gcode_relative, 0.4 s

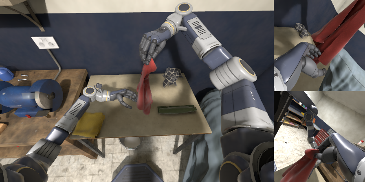R 485 -68 1243, -34 40 -85, -53 67 52, 0, tips 15 37 125, 20 51 126, 5 51 126, -12 47 122, -28 49 109. L 451 -4 996, -58 -75 -31, -79 61 0, 50, tips 15 -14 125, 21 -79 125, 4 -79 125, -13 -80 121, -28 -81 109. Base. Head -3 50. Camera 112 -4 1504, 64 -3 -77, -5 -100 0

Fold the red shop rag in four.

T2 G91 G1 X-1.0 Y-3.1 Z-0.5
